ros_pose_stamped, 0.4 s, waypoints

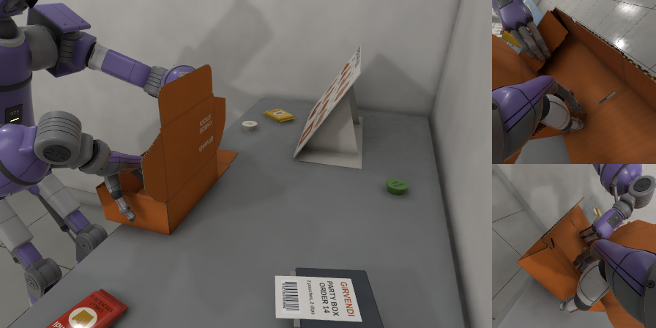R 609 -126 901, 40 4 -92, -10 100 0, 68, tips 15 9 125, 21 94 125, 4 89 125, -12 81 121. L 603 95 866, 20 24 -95, -14 97 21, 0, tips 17 -36 126, 25 -48 120, 2 -44 82, -25 -113 121. Base. Camera 1082 -598 1336, -39 79 -47, 90 44 0
right_pose: {position: {x: 0.6086, y: -0.1256, z: 0.9011}, orientation: {x: -0.047, y: 0.978, z: 0.009, w: 0.203}}
right_gripper: {position: 0.0679}
right_thumb: {thumb_x: 0.0150, thumb_y: 0.0088, thumb_z: 0.1246}
right_index: {index_x: 0.0208, index_y: 0.0943, index_z: 0.1250}
right_middle: {middle_x: 0.0043, middle_y: 0.0893, middle_z: 0.1253}
right_ring: {ring_x: -0.0121, ring_y: 0.0807, ring_z: 0.1213}
left_pose: {position: {x: 0.6031, y: 0.0951, z: 0.8663}, orientation: {x: -0.056, y: 0.986, z: 0.115, w: 0.110}}
left_gripper: {position: 0.0000}
left_thumb: {thumb_x: 0.0168, thumb_y: -0.0355, thumb_z: 0.1265}
left_index: {index_x: 0.0250, index_y: -0.0484, index_z: 0.1198}
left_middle: {middle_x: 0.0020, middle_y: -0.0441, middle_z: 0.0819}
left_ring: {ring_x: -0.0245, ring_y: -0.1131, ring_z: 0.1205}
base: {forward: 0.0000, left: 0.0000, turn_left: 0.000}

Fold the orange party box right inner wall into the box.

right_pose: {position: {x: 0.6104, y: -0.1223, z: 0.8913}, orientation: {x: -0.049, y: 0.978, z: 0.003, w: 0.201}}
right_gripper: {position: 0.0619}
right_thumb: {thumb_x: 0.0150, thumb_y: 0.0139, thumb_z: 0.1246}
right_index: {index_x: 0.0208, index_y: 0.0940, index_z: 0.1257}
right_middle: {middle_x: 0.0046, middle_y: 0.0889, middle_z: 0.1253}
right_ring: {ring_x: -0.0122, ring_y: 0.0763, ring_z: 0.1213}
left_pose: {position: {x: 0.6013, y: 0.0985, z: 0.8481}, orientation: {x: -0.051, y: 0.985, z: 0.134, w: 0.100}}
left_thumb: {thumb_x: 0.0207, thumb_y: -0.0512, thumb_z: 0.1225}
left_index: {index_x: 0.0204, index_y: -0.0393, index_z: 0.1152}
left_middle: {middle_x: 0.0020, middle_y: -0.0440, middle_z: 0.0823}
left_ring: {ring_x: -0.0211, ring_y: -0.1112, ring_z: 0.1216}
